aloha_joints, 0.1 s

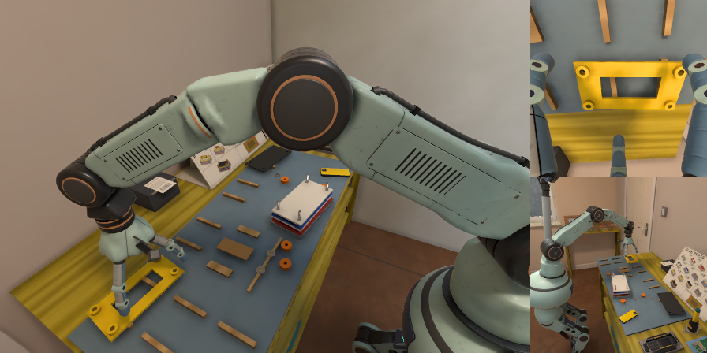R joints -23 46 63 -4 63 -31, 572 245 101, 0 0 -100, 57 82 0, 142, tips 0 -83 146, 71 41 146, -71 42 146. Torso joints 243. Base. Camera 160 395 575, 43 -70 -58, -87 -49 -5
[-0.396, 0.795, 1.096, -0.069, 1.097, -0.544, 1.00, 0.000, -0.083, 0.146, 0.071, 0.041, 0.146, -0.071, 0.042, 0.146, 0.243, 0.000, 0.000, 0.000]

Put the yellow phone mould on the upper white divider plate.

[-0.414, 0.859, 0.994, -0.069, 1.129, -0.528, 1.00, 0.000, -0.083, 0.147, 0.071, 0.041, 0.146, -0.071, 0.042, 0.146, 0.243, 0.000, 0.000, 0.000]
